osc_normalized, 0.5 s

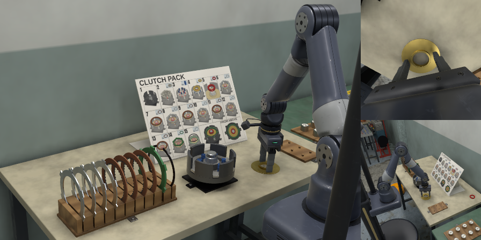R 411 -94 15, 0 0 -100, 90 -44 0, 64. Base. Camera -586 985 749, 76 -53 -38, -56 -83 5

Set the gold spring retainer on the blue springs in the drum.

[0.003, 0.002, -0.001, -0.001, 0.004, -0.001, 0.28, 0.000, 0.000, 0.000]
